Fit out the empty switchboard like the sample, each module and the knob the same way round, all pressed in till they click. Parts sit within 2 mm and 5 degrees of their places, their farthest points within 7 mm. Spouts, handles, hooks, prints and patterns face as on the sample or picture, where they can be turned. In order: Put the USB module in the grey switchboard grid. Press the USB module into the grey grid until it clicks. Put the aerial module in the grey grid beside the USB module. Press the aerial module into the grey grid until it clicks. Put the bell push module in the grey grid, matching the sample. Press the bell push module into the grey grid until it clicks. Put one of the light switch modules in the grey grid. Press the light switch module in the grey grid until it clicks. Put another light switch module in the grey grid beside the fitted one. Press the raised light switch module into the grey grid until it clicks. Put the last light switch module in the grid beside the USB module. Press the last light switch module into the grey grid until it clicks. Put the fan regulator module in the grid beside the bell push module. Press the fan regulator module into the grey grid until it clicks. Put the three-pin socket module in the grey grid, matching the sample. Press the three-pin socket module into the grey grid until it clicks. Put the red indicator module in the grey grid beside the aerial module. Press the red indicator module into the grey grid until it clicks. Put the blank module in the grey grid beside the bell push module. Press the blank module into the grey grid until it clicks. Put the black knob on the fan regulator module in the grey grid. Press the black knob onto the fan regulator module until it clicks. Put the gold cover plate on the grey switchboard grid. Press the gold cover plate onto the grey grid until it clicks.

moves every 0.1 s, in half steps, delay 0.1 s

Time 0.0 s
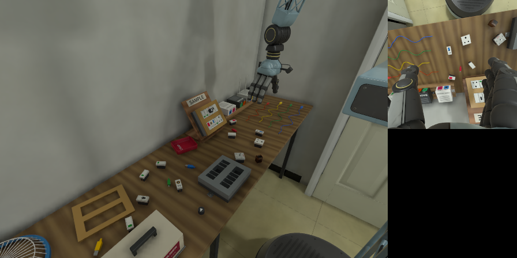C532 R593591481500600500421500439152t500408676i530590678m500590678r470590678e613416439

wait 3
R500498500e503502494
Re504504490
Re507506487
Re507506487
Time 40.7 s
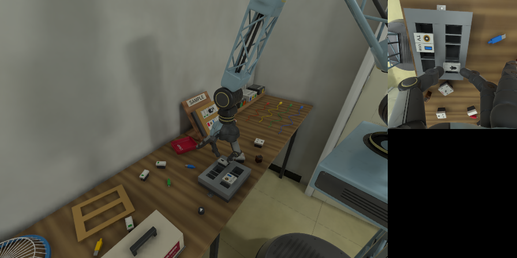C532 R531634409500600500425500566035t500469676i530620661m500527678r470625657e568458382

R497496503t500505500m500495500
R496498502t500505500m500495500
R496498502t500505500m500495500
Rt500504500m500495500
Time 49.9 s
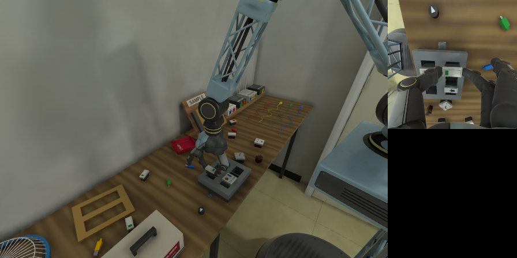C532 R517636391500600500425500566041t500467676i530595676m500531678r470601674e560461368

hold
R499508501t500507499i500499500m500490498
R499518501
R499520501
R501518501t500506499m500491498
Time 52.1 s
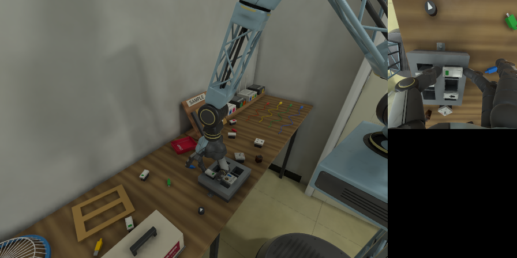C532 R516641391500600500425500566051t500462676i530607670m500536678r470608670e556465370

R500488500i500513490r500512491
R500476500t500502500i500510492m500498500r500510492
R501472501t500505500m500495500
R501474501m500495500
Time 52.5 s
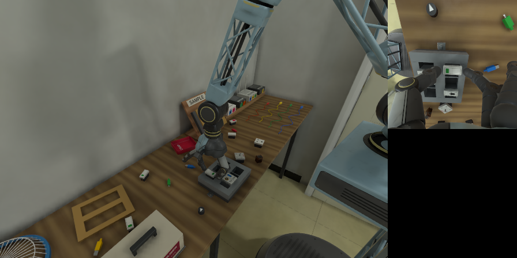C532 R516638391500600500425500566049t500463676i530622659m500535678r470623658e558463369

R500480500t500505500m500495500r500501499
R499486499t500505500i500501499m500495500
R497490500t500505500m500495500
R499492501t500505500m500495500
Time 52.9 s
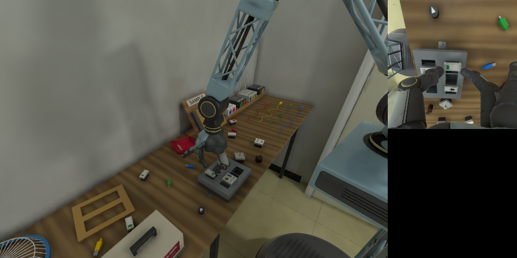C532 R516634391500600500425500566037t500469676i530624657m500529678r470625657e561460368

R499494501t500505500m500495500
R499494501t500505500m500495500
R497496503t500505500m500495500
R497498503t500505500m500495500
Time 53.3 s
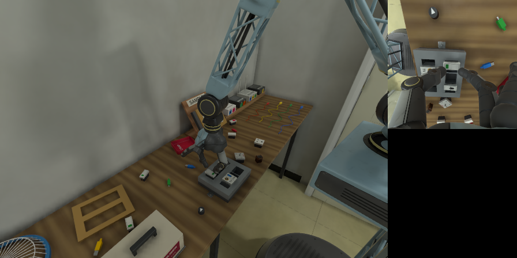C532 R516633392500600500425500566025t500474676i530625657m500523678r470625657e562460368

R497500503t500505500m500495500
R497502503t500505500m500494500
R497504503t500505500m500494500
R497506500t500505500m500494500
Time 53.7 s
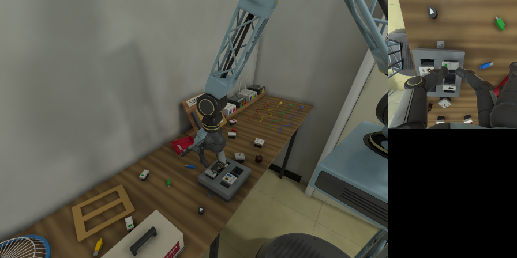C532 R515633392500600500425500566013t500480676i530625657m500516678r470625657e561460368

R497506500t500505500m500494500
R499506501t500505500m500494500
R499508501t500505500m500495499
R499512501t500505500
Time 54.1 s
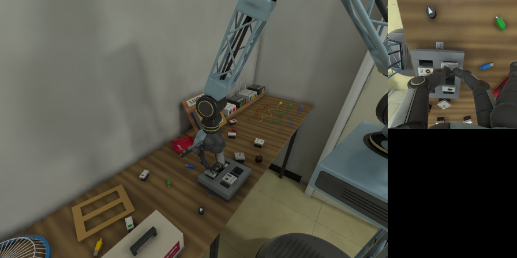C532 R515634393500600500425500566001t500485676i530625657m500509678r470625657e560461368

R500518500t500505500m500498500
R500522500t500501499i500500501m500497499r500499501
R500524500t500504498i500496503m500491497r500496503
R500524500t500508497i500493506m500485494r500493506
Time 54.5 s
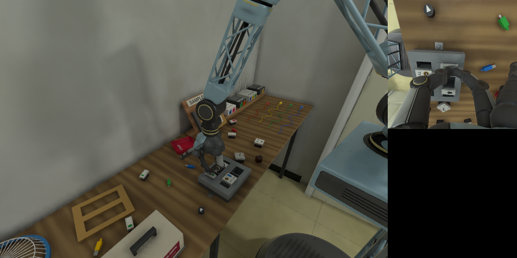C532 R515638393500600500425500566000t500488676i530625657m500509678r470624657e558463369

R500524500t500509496i500492506m500484493r500492506
R500524500i500492506r500492506
R499528501i500492506r500492506
R499530501i500492505r500492505
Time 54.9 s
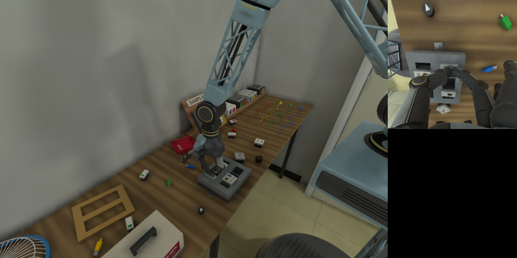C532 R515639393500600500425500566000t500488675i530615664m500506677r470615664e556465370

R500530500i500492505r500492505
Ri500492505r500492505
Ri500492504r500492505
R500530500i500492504r500492505
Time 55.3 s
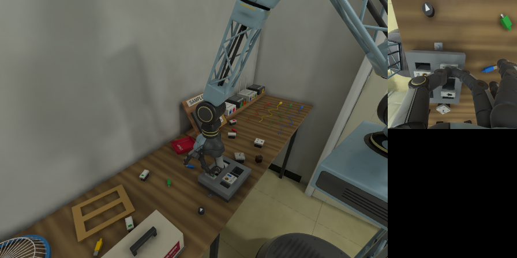C532 R515639393500600500425500566000t500488674i530605671m500506677r470605671e556465371

R500528500i500494503r500493503
R500520500t500505499i500503499m500492497r500503498
R499506501t500497501i500516491m500504500r500516490
R490484502501506501500t500492502i500522486m500512501r500521487e506492481
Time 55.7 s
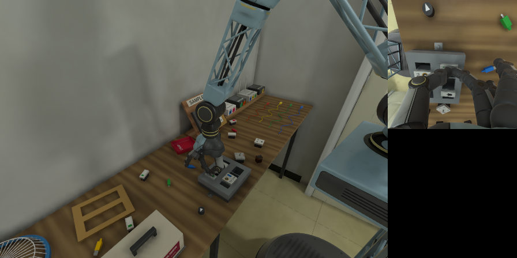C532 R515639393500600500425501566000t500488674i530602672m500506677r470601673e556465370

R475460504501512501500t500498501i500519487m500506501r500516489e512482470
R446450505501526501500t500496501i500511491m500506501r500511491e503488462
R418456508500542500500t500495500m500506500r500507494
R397476511500554500500t500491500i500502498m500509500
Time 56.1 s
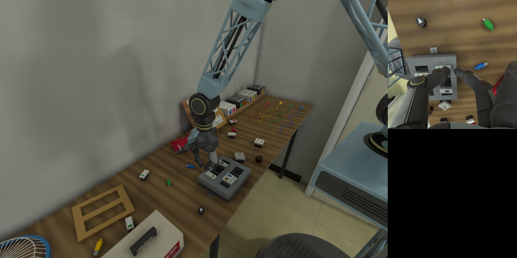C532 R507632394500600500435500576009t500483676i530623659m500515678r470622659e558462365

R386488511500560500500t500489500i500503497m500510500
R383498511500560500500t500488500i500505496m500511500
R380500514501558501500t500488500m500511500
R380502514501558501500t500488500i500503497m500512500
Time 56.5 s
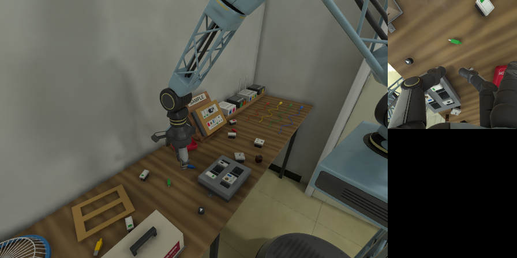C532 R483629396501600500472501596033t500471676i530624658m500527678r470624657e548471357

R383500514501558501500t500489500m500510500
R390502512501558501500t500493500m500507500
R403504510501554501500
R421510508501542501500
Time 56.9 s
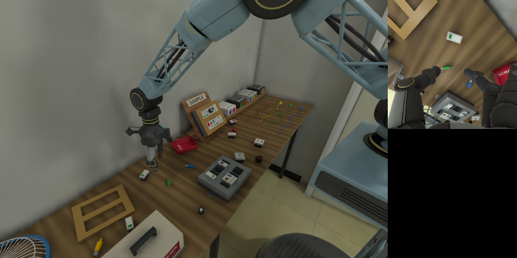C532 R459629398501600500515500599055t500460676i530625656m500538678r470624657e536486351

R438520508500528503500
R452536507500514503500
R462546506
R476542502
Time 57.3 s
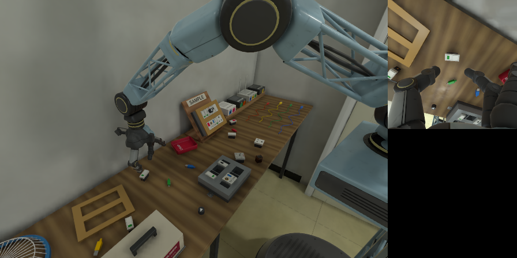C532 R446635400501600500533500595057t500459676i530625656m500539678r470624657e529499351

R487528502
R496512502
hold
hold
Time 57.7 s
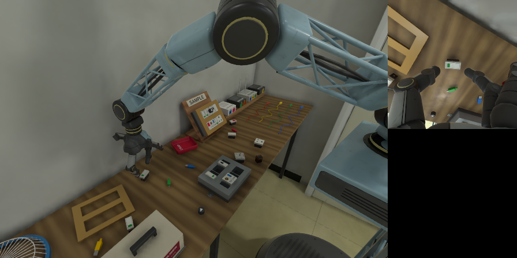C532 R443640400500600500532500595057t500459676i530625656m500539678r470624657e526505353

hold
R503510500500502500500
R503524500500504500500t500502500m500498500e494516495
R501536501i500499501m500497500r500500501e490524496
R500538500t500505499i500495505m500492499r500496504
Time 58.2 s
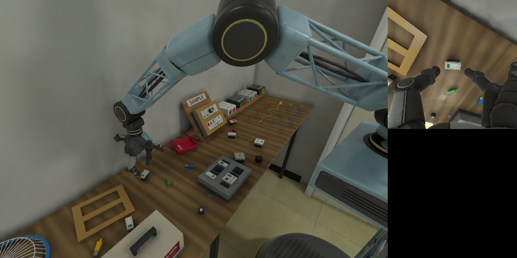C532 R444642400500600500534500594056t500459676i530625656m500539678r470624657e525507352

R501534501t500503500i500499500m500498500r500499500
R503528500t500505500i500501499m500496500
R500514500t500504500m500497500
Rt500502500i500501500m500496500r500504496
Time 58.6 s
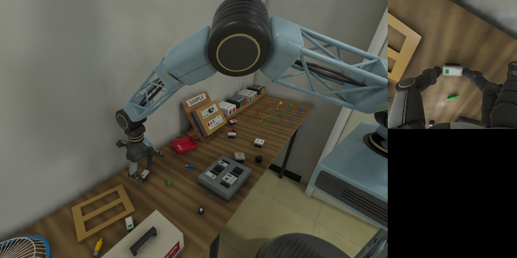C532 R444650400500600500534500594047t500463676i530623658m500534678r470620661e523511353

Rt500505499i500495505m500491498r500502498
Rt500509498i500493506m500486496r500498502
Ri500490508m500486496r500495504
R500490500t500510498i500491507r500494504
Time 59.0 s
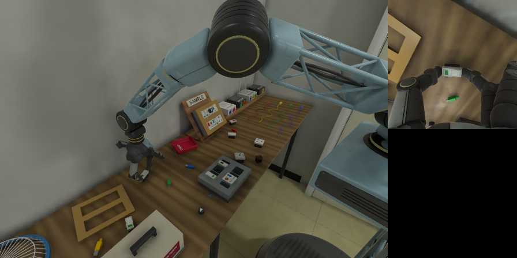C532 R443650400500600500534500594041t500466676i530620661m500530677r470617663e523512353

R503476500i500494504r500494504
R508454500500496500500i500497502r500493504
R520436499500490500500t500509498m500487497r500492505
R542426499500474500500t500508498m500488497r500492505
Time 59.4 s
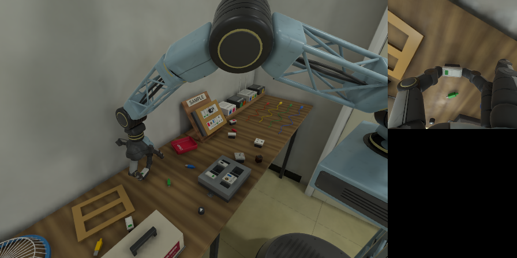C532 R444646400500600500533500594040t500466676i530607671m500530677r470610669e525508352

R568426495500458500500r500492504
R593442494500448500500t500507498i500502499m500489497
R612464492499444499500r500496502
R621484493500444497500m500490498r500495502
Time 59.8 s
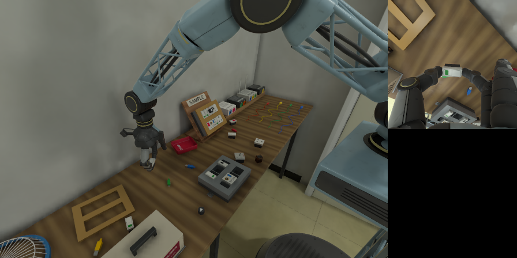C532 R457631399499600500507500600041t500466676i530606672m500530677r470600674e535489353

R623494494500446497500
R624500490500446497500m500489497e556436522
R623500491499446499500e556442528
R623500492499446499500
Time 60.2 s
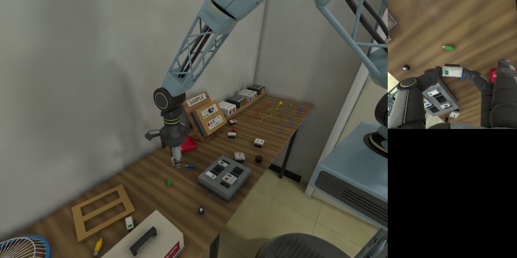C532 R483629398499600501466499594041t500467675i530608671m500531678r470595676e547472358

R620500494500448497500
R602502494500450497500
R580506493499456499500
R566516496499474499500
